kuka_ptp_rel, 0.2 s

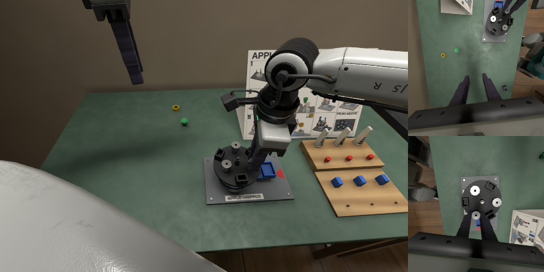R joints 101 7 -101 90 -79 81 -28, 420 31 124, 0 0 -100, 94 33 0, 23. L joints 122 63 -93 103 -69 111 -5, 399 329 307, 0 0 -100, -75 -66 0, 39. Torso joints 395. Base. Camera 139 34 511, 59 29 -76, 44 -90 0

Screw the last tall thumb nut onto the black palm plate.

R: PTP_REL {A1 0.83, A2 -0.10, A3 -0.99, A4 0.12, A5 0.84, A6 -0.93, A7 23.41}
R: GRIP(0.0)
